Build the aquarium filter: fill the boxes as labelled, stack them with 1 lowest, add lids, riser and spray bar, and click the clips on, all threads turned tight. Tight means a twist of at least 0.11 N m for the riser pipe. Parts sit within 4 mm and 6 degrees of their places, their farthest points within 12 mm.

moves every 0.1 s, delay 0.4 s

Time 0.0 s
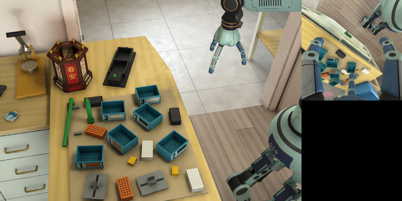C545 R571693501499600500536500407142t500418647i571541647m429541647e645614459

hold
R500497500
R500491500e500491500
R499483500e500482501
R498477499e500477501
R499474499500500500500e501477501
R500476500e501477501
R500478500e500476501
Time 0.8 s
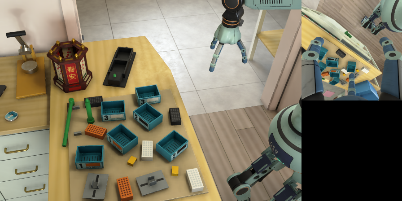C545 R572690501499600500536500407142t500418647i571541647m429541647e646613459

R499480500e500476502
R499481500500500500500e500477502
R501484500e500477502
R502491500e499480503
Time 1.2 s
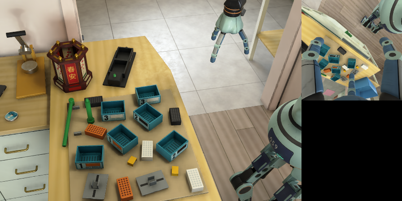C545 R571679501499600500536500407142t500418647i571541647m429541647e646603459

hold
R501501501500500499500
hold
hold
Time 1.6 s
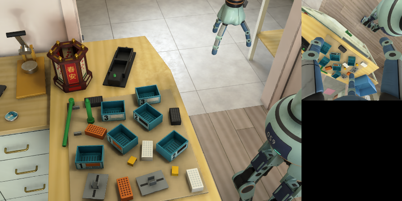C545 R571671501498600500536500407142t500418647i571541647m429541647e646593460

hold
R497501499t500509500i492495500m508495500
R497503499t500512500i490494500m510494500
R496505499500501500500t500511500i491495500m510495500
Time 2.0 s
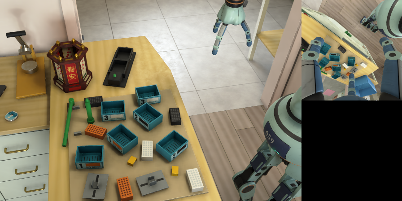C545 R572672501499600500536500407142t500418647i571541647m429541647e646590461

R495508499t500508499i491495499m509495499
R492512499500501500500t500506500i491495500m509495500
R490515499500502500500t500505500i491495500m509494500
R488518499500503500500t500506500i490494500m510494500
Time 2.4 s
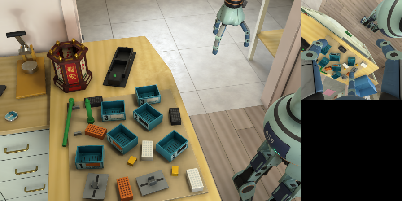C545 R571673501499600500535500406127t500428647i562536647m438536647e645590461

R486521499500503500500t500507500i490494500m510494500
R484523498500502501500t500508500i490494500m510495500
R483526498500503501500t500508500i490494500m510494500
R482527498500504500500t500508500i490494500m510494500
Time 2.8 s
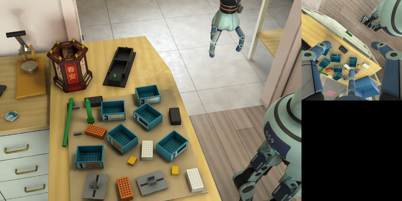C545 R566680501500600500532500405103t500437647i551529647m450529647e640591464

R482527498500503500500t500508500i490494500m510494500
R482527498500503501500t500508500i495498500m505497500
R482528498500504501500t500511500i496498500m504498500
R482527498501503500500t500512500
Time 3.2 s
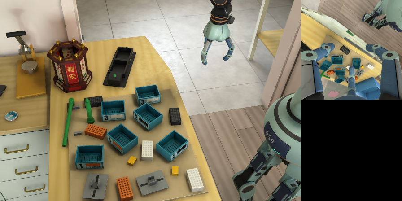C545 R560689500500600500528500404081t500446647i540523647m460523647e633592467

R483527498501503500500t500511498i484491495m516491495
R483527497500504501500t500504500i499499500m501500500
R482527498500503501500
R482527498500503500500
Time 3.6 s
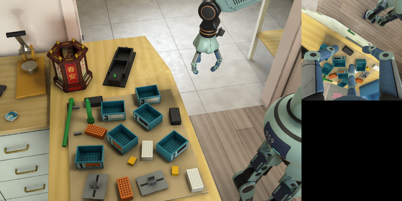C545 R552702499500600500523500403063t500457647i533519647m467519647e622595470

R482528498500504500500
R482527498500503501500
R483527498500503501500
R483527498500504501500
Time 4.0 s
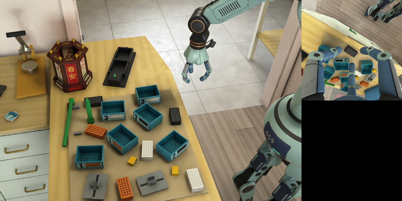C545 R544714498500600500519500402054t500463647i529517647m471517647e611599473

R483527498500503500500
R484525498500503500500
R487523498
R489520499500502501500
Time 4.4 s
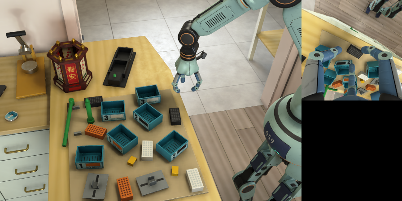C545 R536726497500600500513500401056t500463647i531518647m469518647e600606476

R491517499500502501500
R494513499
R496510499500501500500
R498507500
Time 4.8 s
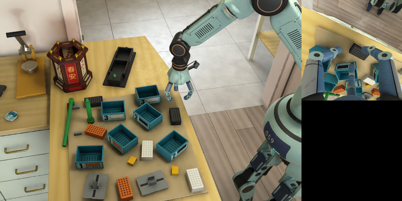C545 R530737497500600500509500400056t500463647i531518647m469518647e590614478

R499504500
R499502500
R500501500
hold
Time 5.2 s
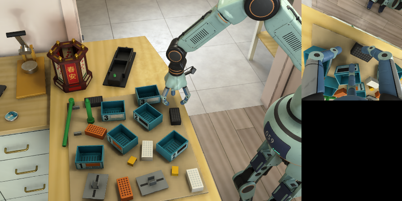C545 R527742496500600500507500400056t500463647i531518647m469518647e586618479

hold
hold
R500505499
R501511498
R502518498
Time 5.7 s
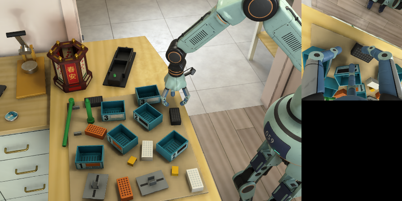C545 R527743496500600500507500400056t500463647i531518647m469518647e585619479

R501521499
R500517500
R500511500
R500505500
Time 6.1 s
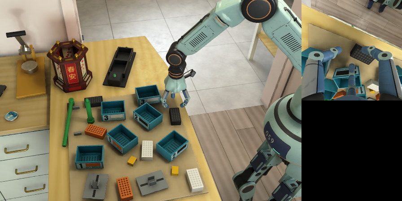C545 R527747496500600500507500400056t500463647i531518647m469518647e584620479

hold
hold
Rt500512500i489494500m511493500
hold
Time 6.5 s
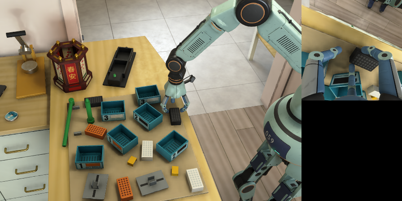C545 R527753496500600500507500400056t500463647i531518647m469518647e580624480

Rt500513500i489494500m511493500
Rt500513500i500501499m500501499
R500501500t500506500i494499498m506499498
Rt500501498i489496496m511496496
Rt500502496i483492494m517492494
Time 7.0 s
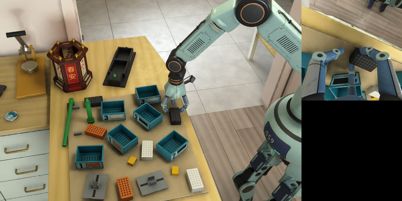C545 R527753496500600500507500400044t500472647i527515648m473514648e580624480

Rt500507495i478489491m522489491
Rm522491491
hold
hold
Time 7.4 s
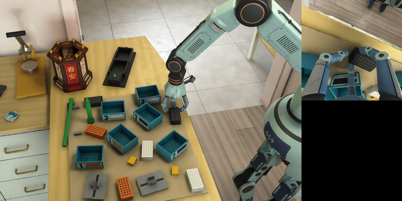C545 R527753496500600500507500400036t500481647i527514648m473513648e580624480

Ri479496492
hold
hold
R500494499
R500486497501502500500
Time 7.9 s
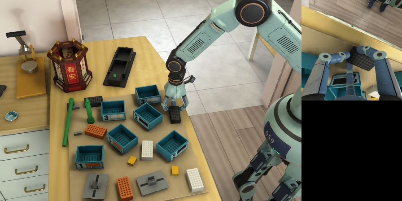C545 R527753496500600500507500400029t500487642i526507647m474507647e580624480

R500475488503506498500
R499465477506511495500
R498460463510518493500
R497459452513524491500i478496492
R498466445516527491500m522496492
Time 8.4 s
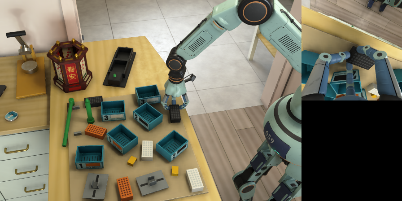C545 R528749495501600501505501400029t500487642i526507647m474507647e582622479

R498474443518528492500t500501500
R498485448517526494500
R498495454515522495500
R498501460514519496500
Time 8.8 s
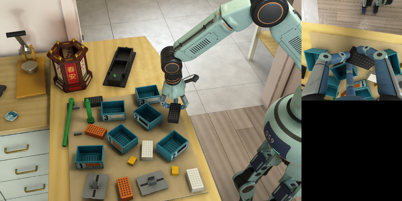C545 R527732477514598515476518405029t500487642i526507647m474507647e586616467

R498505466513516498500
R499508476510511499500t500501499
R500509487505506499500
R500506495
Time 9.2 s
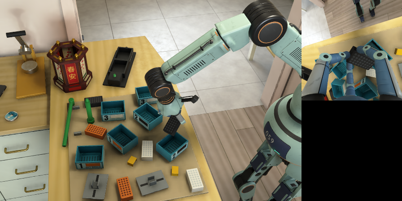C545 R527726456531590531448543426029t500487642i526507647m474507647e581623452

R500502499500501500500i478497492
hold
hold
hold
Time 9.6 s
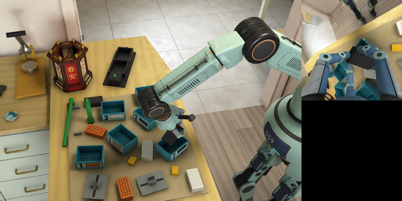C545 R527729447537585537439552441029t500487642i526507647m474507647e576632444

R501504499
R501509498499499499500m522497492
R501515498
R500520498
R500521499
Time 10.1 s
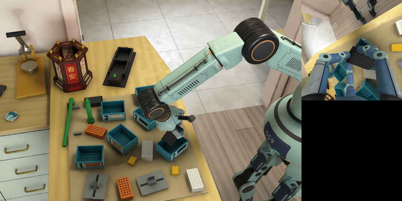C545 R527729447537585536438552441029t500487642i526507647m474507647e575632444

R500519500
R500514500
R500509500
R500504500
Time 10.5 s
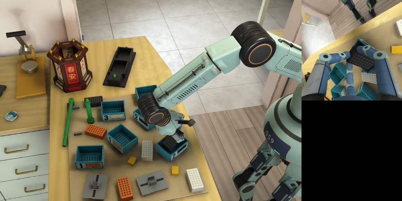C545 R527735446538585536440552440029t500487642i526507647m474507647e573635443

hold
hold
hold
Rt500501500i489498497m511498497
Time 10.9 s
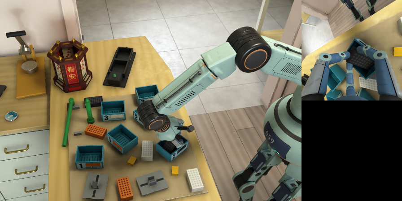C545 R527742446538585536439552440029t500487642i526507647m474507647e572639442

Rt500499500i499500500m501500500
Rt500498500i502501500m498501500
Rt500496500i503502500m497502500
Rt500487502i507507499m493507499
Rt500485503i505509499m495509499
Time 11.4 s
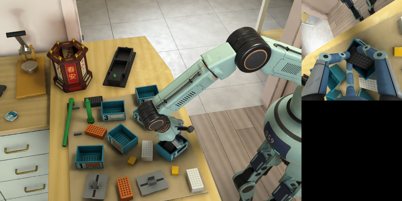C545 R527742446538585536439552440029t500487642i527507647m474507647e572639442

Rt500486503i501507500m499507500
Ri498504500
Rt500495501m502502500
hold
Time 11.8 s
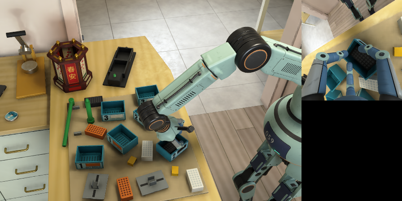C545 R527742446538585536439552440043t500478643i531511647m469511647e572639442

R500499500t500498501i499500500
R500497500
R500497500
R500498500
hold
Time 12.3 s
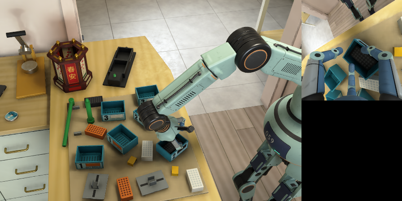C545 R527742446538585536439552440053t500466646i531517646m470517646e572639442

hold
hold
R500497500
R500493500
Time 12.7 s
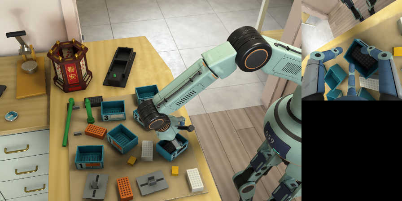C545 R527741446538585536439552440053t500465647i530517646m470517646e572638442

R500487500
R500484500
R500486500
R500491500
R500495500
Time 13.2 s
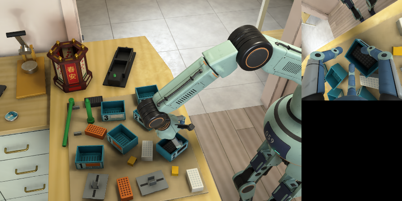C545 R527739446538585536439552440053t500465647i530517646m470517646e572637443

hold
hold
hold
B503496498
